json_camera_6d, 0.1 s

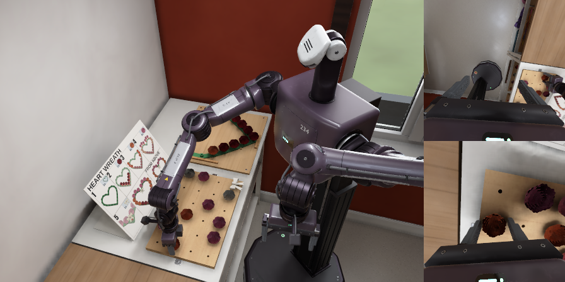R -148 396 1348, 4 73 68, 5 -68 73, 60. L 200 263 928, 4 73 68, -97 -14 21, 110. Base. Camera 1213, -4 -74 -67
{"right": {"position": [-0.148, 0.396, 1.348], "rotation": [-0.998, -0.002, 0.062, 0.047, -0.679, 0.733], "gripper": 0.060}, "left": {"position": [0.200, 0.263, 0.928], "rotation": [-0.247, 0.665, -0.705, -0.968, -0.139, 0.208], "gripper": 0.110}, "base": [0.000, 0.000, 0.000]}

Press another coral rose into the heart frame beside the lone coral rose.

{"right": {"position": [-0.148, 0.396, 1.348], "rotation": [-0.998, -0.003, 0.061, 0.047, -0.678, 0.733], "gripper": 0.035}, "left": {"position": [0.200, 0.263, 0.929], "rotation": [-0.247, 0.664, -0.706, -0.968, -0.138, 0.209], "gripper": 0.110}, "base": [0.000, 0.000, 0.000]}
